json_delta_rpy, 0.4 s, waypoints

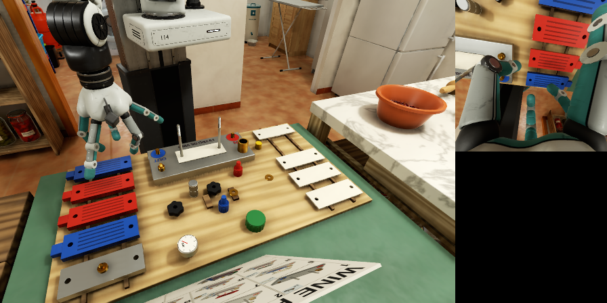R 413 -305 141, 1 0 -100, -86 -50 -1, 65, tips 0 -41 147, 112 -37 129, 23 33 147, -24 32 147, -113 -37 129. Base. Camera 914 -367 481, -61 48 -63, 60 80 3

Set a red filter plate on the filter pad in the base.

{"arm": {"position": {"x": -7.3, "y": -51.5, "z": -51.4}, "rotation": {"roll": -0.2, "pitch": 0.5, "yaw": -34.9}, "thumb": {"thumb_x": 0.0, "thumb_y": -0.1, "thumb_z": 0.0}, "index": {"index_x": -0.4, "index_y": 0.2, "index_z": 0.1}, "middle": {"middle_x": 0.3, "middle_y": 0.1, "middle_z": 0.0}, "ring": {"ring_x": -0.2, "ring_y": 0.1, "ring_z": 0.0}, "little": {"little_x": -0.1, "little_y": -0.1, "little_z": -0.1}}, "base": {"forward": -0.1, "left": 0.2, "turn_left": 0.0}}
